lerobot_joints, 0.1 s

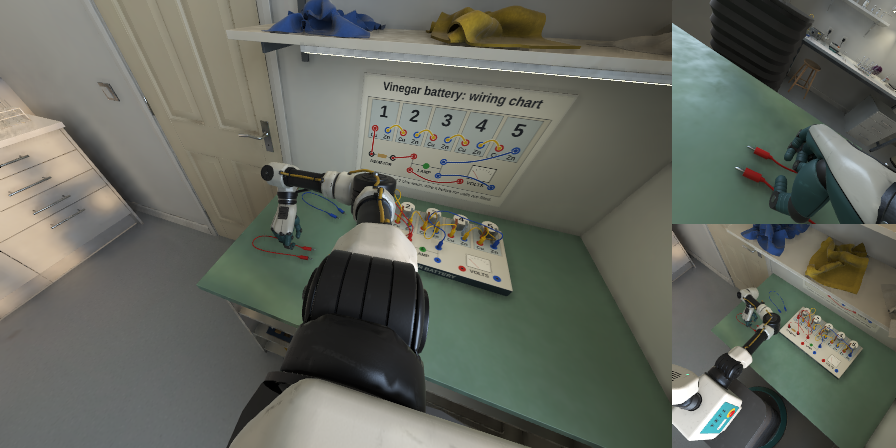R joints -2 71 79 107 -98 -96, 269 -525 894, -17 0 -99, 1 100 0, 12, tips 17 28 107, 17 66 108, 6 43 74, -10 41 66, -21 39 59. Torso joints 380. Base. Head -75 45. Camera 20 -85 1484, 17 -68 -71, -97 -26 2
{"j1.pos": -2.1, "j2.pos": 71.5, "j3.pos": 79.5, "j4.pos": 107.3, "j5.pos": -98.4, "j6.pos": -95.8, "grip.pos": 12, "thumb_x.pos": 17.5, "thumb_y.pos": 27.7, "thumb_z.pos": 106.6, "index_x.pos": 17.4, "index_y.pos": 65.8, "index_z.pos": 107.8, "middle_x.pos": 6.4, "middle_y.pos": 43.3, "middle_z.pos": 74.1, "ring_x.pos": -9.9, "ring_y.pos": 40.7, "ring_z.pos": 65.9, "little_x.pos": -21.5, "little_y.pos": 38.9, "little_z.pos": 59.5, "t1.pos": 379.8, "forward.pos": 0.0, "left.pos": 0.0, "turn_left.pos": 0.0, "pan.pos": -74.9, "tilt.pos": 45.0}

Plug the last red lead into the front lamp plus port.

{"j1.pos": -3.7, "j2.pos": 72.5, "j3.pos": 79.3, "j4.pos": 108.3, "j5.pos": -97.7, "j6.pos": -97.2, "grip.pos": 12, "thumb_x.pos": 18.0, "thumb_y.pos": 27.0, "thumb_z.pos": 106.8, "index_x.pos": 17.8, "index_y.pos": 65.8, "index_z.pos": 108.0, "middle_x.pos": 6.3, "middle_y.pos": 43.3, "middle_z.pos": 74.0, "ring_x.pos": -9.9, "ring_y.pos": 40.7, "ring_z.pos": 65.7, "little_x.pos": -20.9, "little_y.pos": 38.8, "little_z.pos": 59.2, "t1.pos": 379.8, "forward.pos": 0.0, "left.pos": 0.0, "turn_left.pos": 0.0, "pan.pos": -74.9, "tilt.pos": 45.0}
